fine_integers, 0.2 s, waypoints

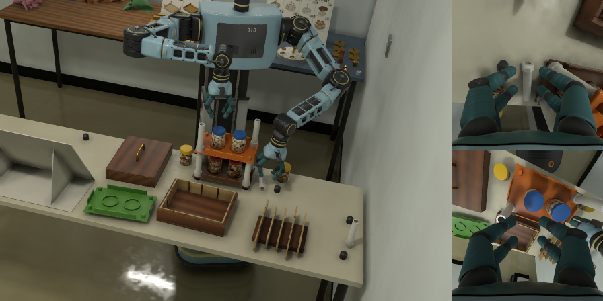R 383 -109 305, 0 0 -100, -2 100 0, 34, tips 19 -25 131, 19 25 131, -19 25 131, -19 -25 131. L 462 92 85, 1 -16 -99, -13 -98 15, 34, tips 18 25 131, 19 -25 131, -19 -25 131, -19 25 131. Base. Camera 1979 -381 1247, -81 16 -56, 13 99 9
38284,-10923,30521,-363,31385,60,3353,1858,-2480,13069,1857,2493,13086,-1857,2483,13100,-1857,-2494,13072,46226,9180,8490,29807,-1863,294,3418,1847,2510,13070,1857,-2528,13116,-1857,-2504,13115,-1857,2482,13074,0,0,0

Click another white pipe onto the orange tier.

38288,-10893,30520,-362,31384,72,3383,1858,-2469,13069,1857,2555,13085,-1857,2408,13101,-1857,-2504,13065,46292,9161,8312,29821,-1982,337,3395,1846,2514,13067,1857,-2532,13110,-1857,-2537,13103,-1857,2492,13068,5,4,1
